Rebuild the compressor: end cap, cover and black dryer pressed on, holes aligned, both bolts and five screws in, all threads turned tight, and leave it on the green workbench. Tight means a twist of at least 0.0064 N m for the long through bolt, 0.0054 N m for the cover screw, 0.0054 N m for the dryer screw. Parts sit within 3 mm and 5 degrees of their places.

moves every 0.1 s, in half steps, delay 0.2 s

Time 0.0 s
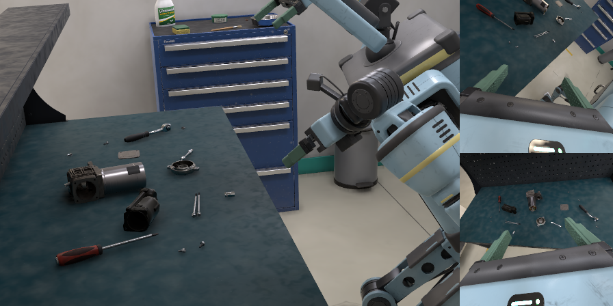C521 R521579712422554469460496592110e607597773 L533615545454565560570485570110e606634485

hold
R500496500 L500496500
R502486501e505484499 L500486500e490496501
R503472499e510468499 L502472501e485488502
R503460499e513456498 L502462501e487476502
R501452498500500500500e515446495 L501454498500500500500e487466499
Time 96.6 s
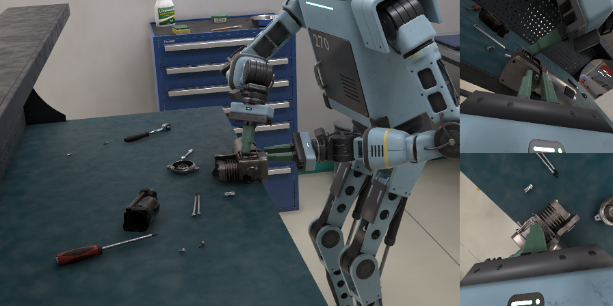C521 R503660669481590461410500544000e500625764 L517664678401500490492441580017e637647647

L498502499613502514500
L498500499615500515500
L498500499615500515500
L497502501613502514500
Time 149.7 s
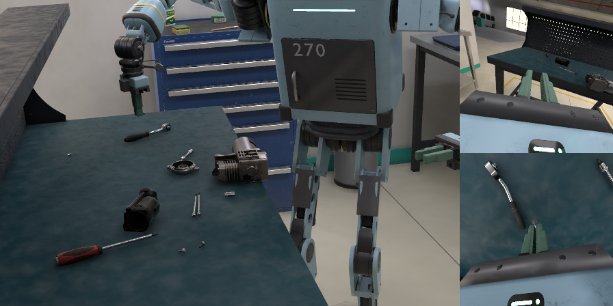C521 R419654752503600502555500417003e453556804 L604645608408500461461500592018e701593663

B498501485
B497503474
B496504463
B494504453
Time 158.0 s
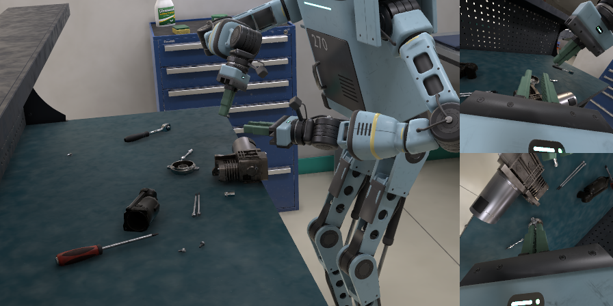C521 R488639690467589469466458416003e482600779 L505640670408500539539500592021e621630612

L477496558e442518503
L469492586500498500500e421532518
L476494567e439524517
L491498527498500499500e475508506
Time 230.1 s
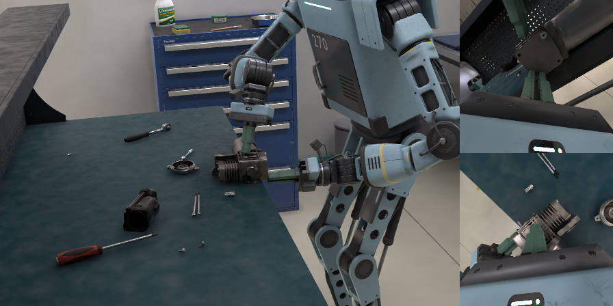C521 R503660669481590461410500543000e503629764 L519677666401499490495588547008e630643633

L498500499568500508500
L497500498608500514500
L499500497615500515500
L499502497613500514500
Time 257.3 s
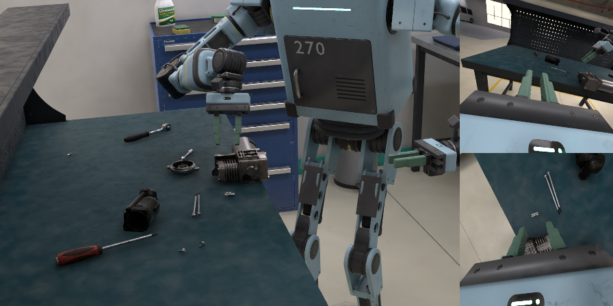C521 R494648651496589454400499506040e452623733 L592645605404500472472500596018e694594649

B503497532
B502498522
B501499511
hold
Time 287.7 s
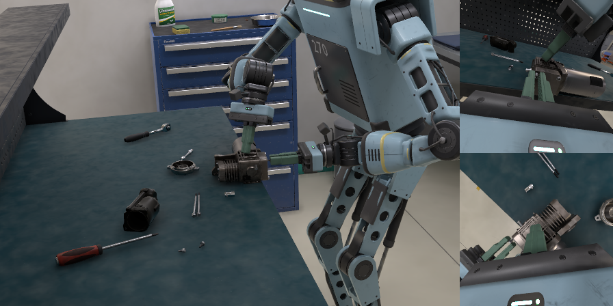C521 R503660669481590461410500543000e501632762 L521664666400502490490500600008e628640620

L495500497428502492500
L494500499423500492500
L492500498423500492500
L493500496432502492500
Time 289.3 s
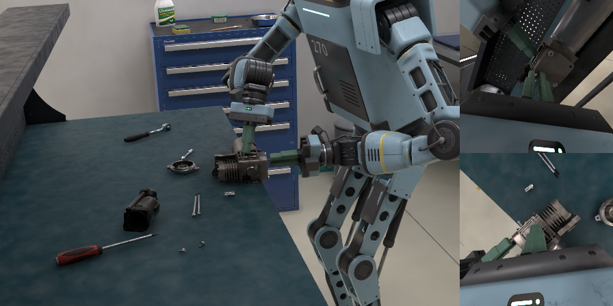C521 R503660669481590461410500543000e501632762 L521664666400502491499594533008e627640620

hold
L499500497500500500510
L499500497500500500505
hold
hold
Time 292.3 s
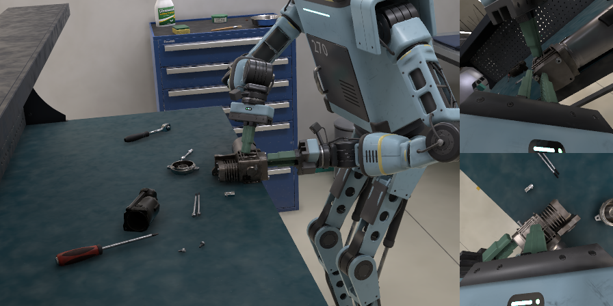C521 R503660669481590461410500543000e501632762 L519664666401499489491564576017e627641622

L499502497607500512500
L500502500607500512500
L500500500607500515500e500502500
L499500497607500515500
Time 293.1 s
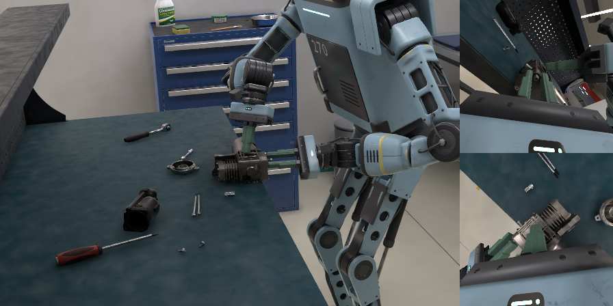C521 R503660669481590461410500543000e501632762 L519664666401499489494425566017e628642623

L498500499607500515500
L499502497606500514500
L500502500607502512500
L498502499608502514500e499500497
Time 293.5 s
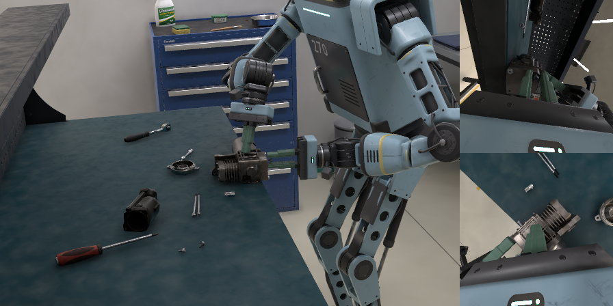C521 R503660669481590461410500543000e501631762 L519664666401499489503402480017e628642624

L499500497607500515500
L499500497606500514500
L498500499607502515500
L498502499607502515500e498498499
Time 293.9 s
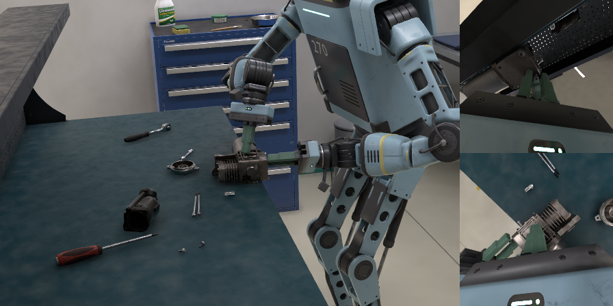C521 R503660669481590461410500543000e501632762 L519664666401499489509439421017e629642624

L498502499607500512500
L498502499607500512500
L500502500599502513500
L499500497562502509500
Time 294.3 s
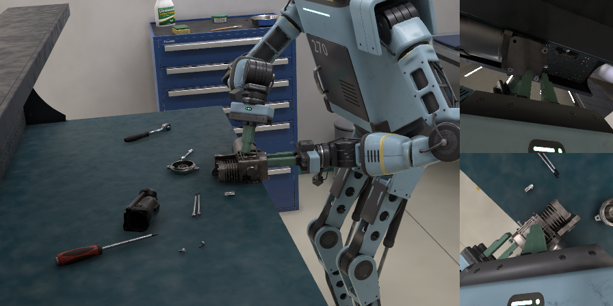C521 R503660669481590461410500543000e501631763 L519664666401500489511527404017e629642625

L499500497521500503500
hold
hold
L499502497456500492482e495498492
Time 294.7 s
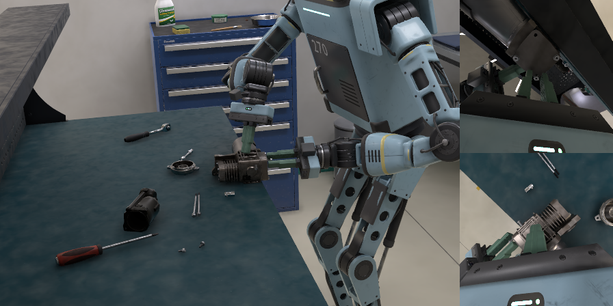C521 R503660669481590461410500543000e501631763 L519664666401499489509552415017e630642625

L499502497409500485500
L499500497391500484500
L498502496388500484500
L498502496387500486500e494498494
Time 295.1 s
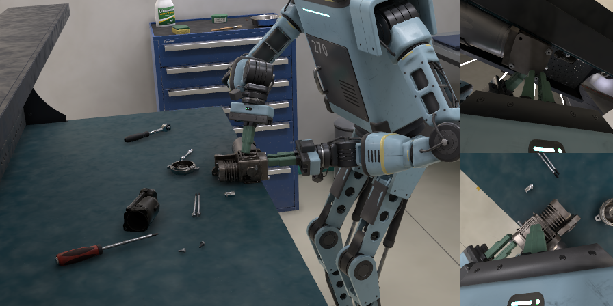C521 R503660669481590461410500543000e501632762 L519664666401500489511500401009e629642624

L499502497385500485500
L499502497385500485500
L499502497386500483500
L499502497386498483500e496498495
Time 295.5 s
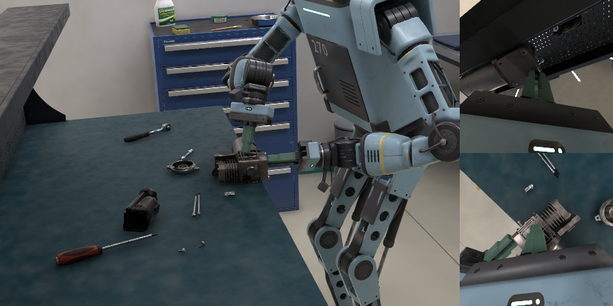C521 R503660669481590461410500543000e501632762 L519664666401500489507423436009e628641623

L499502497387500486500
L499502497387500486500
L499500497386500483500
L499500497386498483500
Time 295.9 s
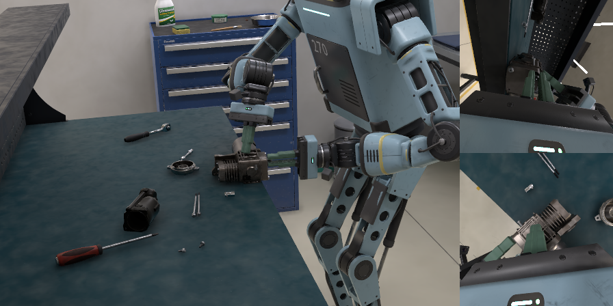C521 R503660669481590461410500543000e501631763 L519664666401500490500400507009e628641622

L499500497387500486500e494500494
L499500497387500486500
L499500497385500485500
L499500497385498485500
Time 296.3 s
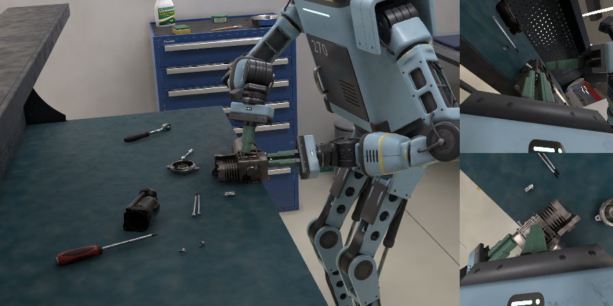C521 R503660669481590461410500543000e501632762 L519664666401500490492441580009e627641622

L499500497387498486500e493498496
L499500497387500486500
L499500497388500484500
L499500497387498486500
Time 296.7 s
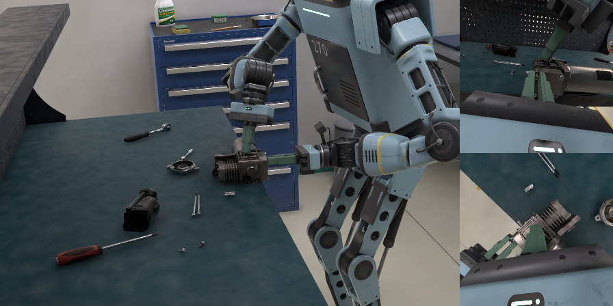C521 R503660669481590461410500543000e501631762 L519665666401500490490535593009e626641621

L499500497396500487510
L499500497473500495509
L498502499563500507500e500502500
L498502499606500514500
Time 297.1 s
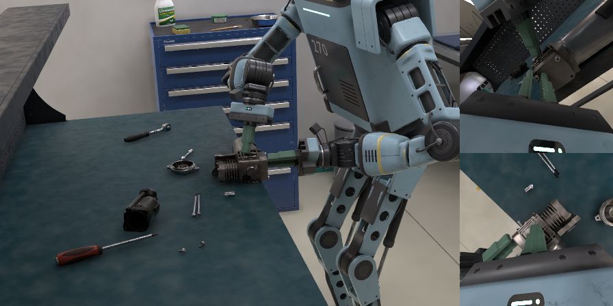C521 R503660669481590461410500543000e501631763 L519664666401500489494581558018e626640621

L498500499612498516500
L500500500615498515500e502500504
L498502499615500515500
L499502497615500515500
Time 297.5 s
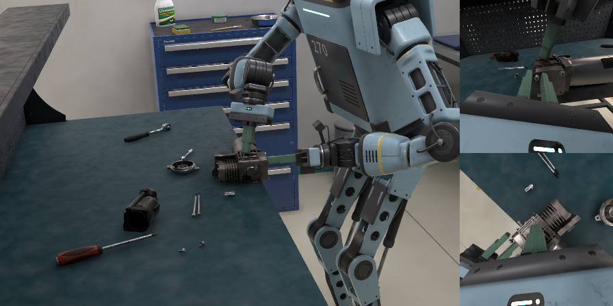C521 R503660669481590461410500543000e501631762 L519664666401500489489511599018e626641621

R500524500 L499502497615500515500
L498500499614500517500e502502501
L498502499613500514500
L499502497613500514500
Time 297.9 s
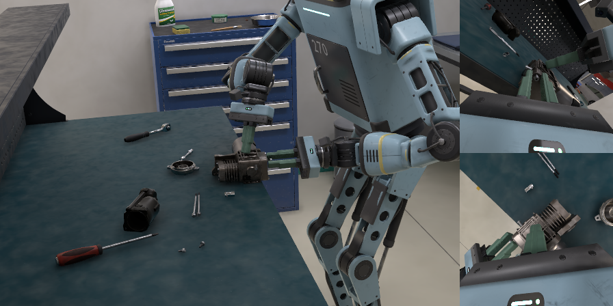C521 R503660669481590461410500543000e501631763 L519664666401500489491439579018e627641622

R500522500 L501500498615500515500
L498500499615500515500e500500500
L498502499615500515500
L499502497613500514500
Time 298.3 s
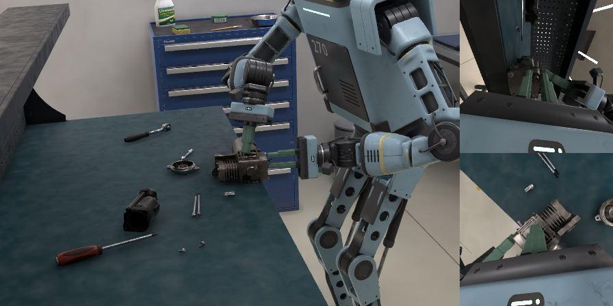C521 R503660669481590461410500543000e501631763 L519664666401500489499400505018e628641623

L499502497613500514500
L498500499615500515500e499502502
L498502499615500515500
L498500499613500514500
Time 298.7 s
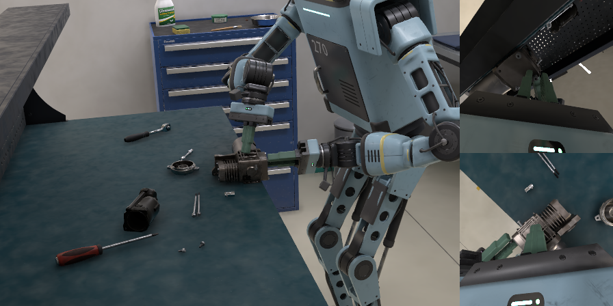C521 R503660669481590461410500543000e501631762 L519664666401500489508432427018e629641623

L498500499613500514500e501500503
L498502499615498515500
L499502497608498514500
L501502498571500510500
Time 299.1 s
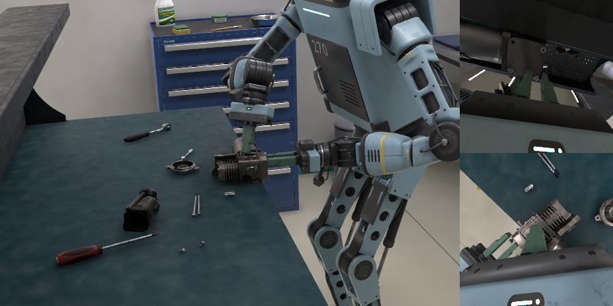C521 R503660669481590461410500543000e501632762 L519664666401500489511512401018e629642624

hold
hold
L498502499500500500500
hold
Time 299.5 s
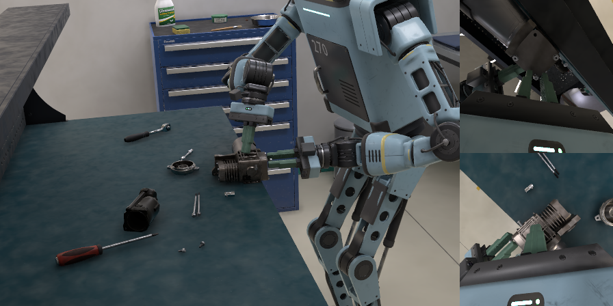C521 R503660669481590461410500543000e501631762 L519665666401500489510552415018e630642625

L498500499496500500482
L498500499456500495500e493498491
L498500499411500489500
L498500499392500486500
L498500499388500484500
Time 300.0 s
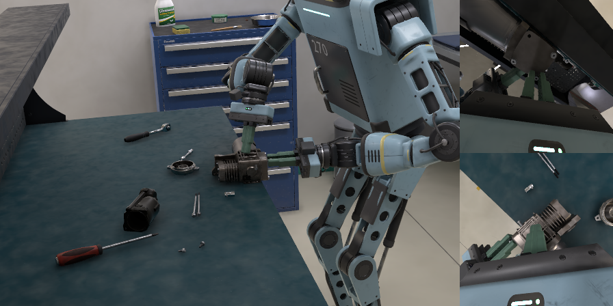C521 R503660669481590461410500543000e501632762 L519664666401500489511521403008e629642624

L498500499386500483500
L498500499387500486500e494498494
L498500499387500486500
L498500499385500485500
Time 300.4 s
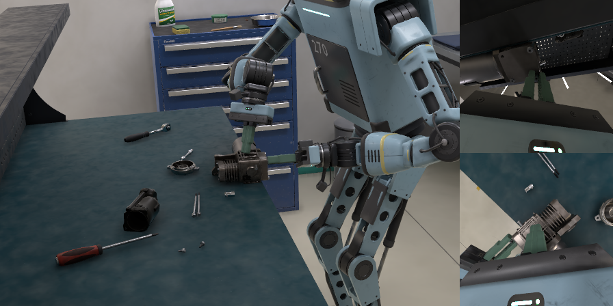C521 R503660669481590461410500543000e501632762 L519664666401500489509448415008e629642624

L498500499385500485500
L498500499387500486500
L499500497387500486500e494498494
L499500497385500485500
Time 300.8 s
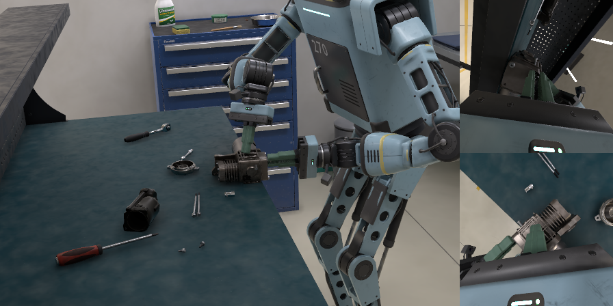C521 R503660669481590461410500543000e501631762 L519664666401500489501400496008e628642623

L498500499385500485500
L498500499387498486500
L498500499387498486500e493500496
L499500497385500485500
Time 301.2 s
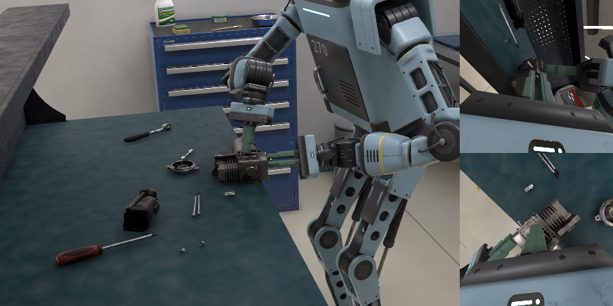C521 R503660669481590461410500543000e501632762 L519664666401500489492432573008e628641623

L499500497385500485500
L498500499387500486500
L498500499387500486500
L498500499387500486500
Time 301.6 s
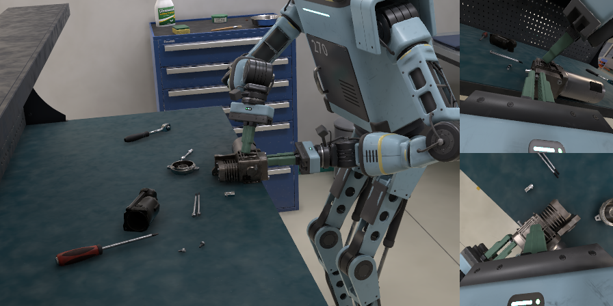C521 R503660669481590461410500543000e501631762 L519664666401500489490513599008e627641622

L499500497387500486500e492498493
L499500497396500487510
L498500499472500497509
L498502499562500509500
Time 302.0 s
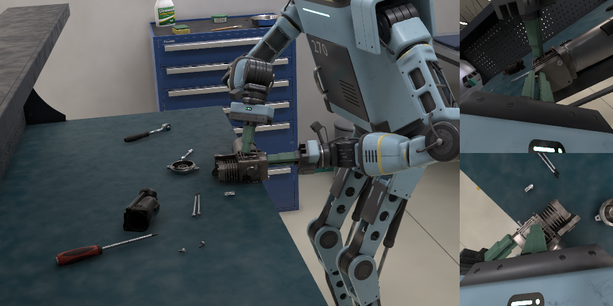C521 R503660669481590461410500543000e501632762 L519664666401500490494583556014e626641621

L500502500606500514500
L499502497613500514500e502500501
L499502497615500515500
L498502499615500515500
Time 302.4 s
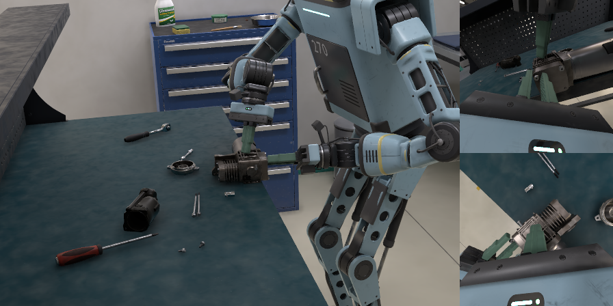C521 R503660669481590461410500543000e501632762 L519664666401500489490543590017e627641622

L500500500615500515500
L500500500615502515500e501498498
L498502499613502514500
L498502496613500514500
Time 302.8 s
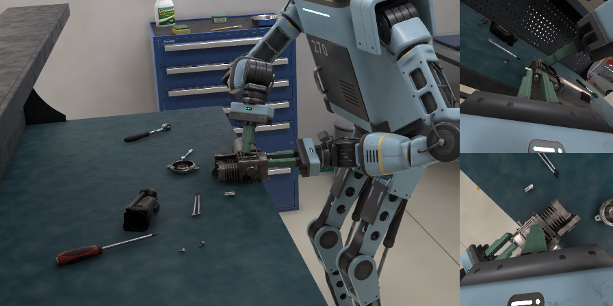C521 R503660669481590461410500543000e501632762 L519664666401500489490458590017e627641622

L499502497615500515500
L499500497615500515500e500500500
L498500499613500514500
L498500499613500514500
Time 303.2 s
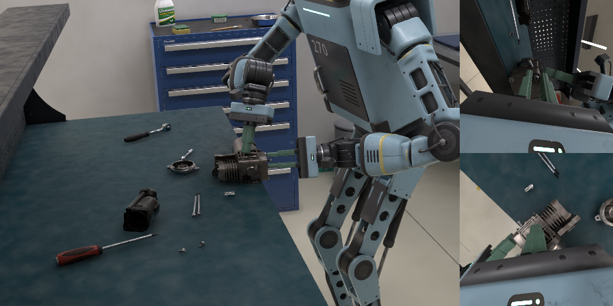C521 R503660669481590461410500543000e501631762 L519664666401499489498404526017e628641623

L500502500615500515500
L500502500615500515500e501500498
L499502497615502515500
L498500496615502515500
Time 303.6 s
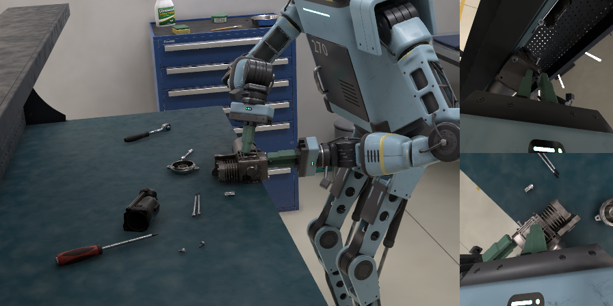C521 R503660669481590461410500543000e501632762 L519664666401500489507424435017e628642623

L498502499613500514500
L500502500613500514500
L498502499615500515500e501498498
L498500499608500514500
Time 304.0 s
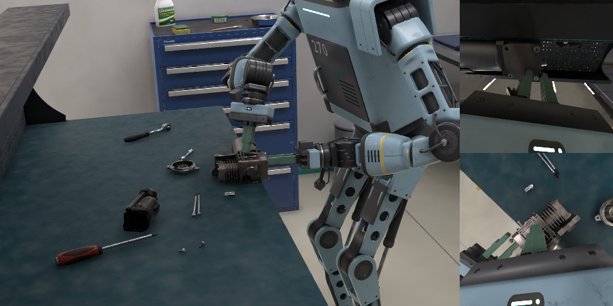C521 R503660669481590461410500543000e501632762 L519664666401500489511501401017e629642624

L499500497569500509500
L499502497527500502500
hold
hold
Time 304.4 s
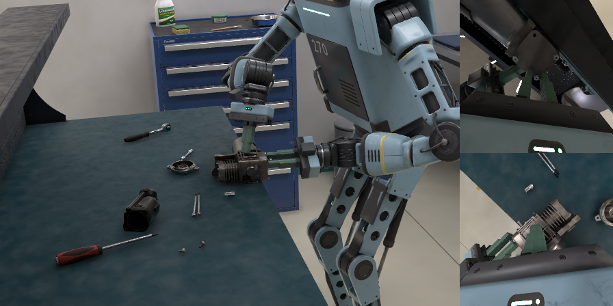C521 R503660669481590461410500543000e501631763 L519664666401500489510553415017e629642624

L500500500451502496482
L500502500401502490500
L498502499387500486500
L498502499387498486500e496500495
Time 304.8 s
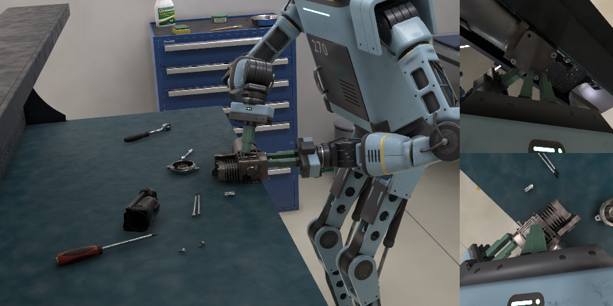C521 R503660669481590461410500543000e501631763 L519664666401499490509529405009e629642624

L498502499387498486500
L499502497385498485500
L499502497386498483500
L499502497387498486500
